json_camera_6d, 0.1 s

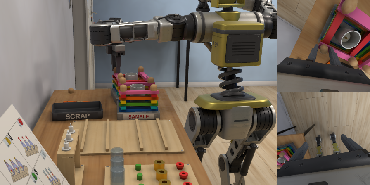R 321 -276 1921, -1 96 28, 98 -5 19, 110. L -107 -110 1769, 0 96 28, 44 25 -86, 36. Base. Camera 509, 1 -96 -28
{"right": {"position": [0.321, -0.276, 1.921], "rotation": [-0.191, -0.274, 0.942, 0.981, -0.045, 0.186], "gripper": 0.110}, "left": {"position": [-0.107, -0.110, 1.769], "rotation": [0.899, -0.118, 0.421, 0.438, 0.249, -0.864], "gripper": 0.036}, "base": [0.000, 0.000, 0.000]}

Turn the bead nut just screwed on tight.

{"right": {"position": [0.321, -0.276, 1.921], "rotation": [-0.191, -0.275, 0.942, 0.981, -0.045, 0.186], "gripper": 0.110}, "left": {"position": [-0.107, -0.110, 1.769], "rotation": [0.603, -0.221, 0.767, 0.798, 0.169, -0.578], "gripper": 0.036}, "base": [0.000, 0.000, 0.000]}
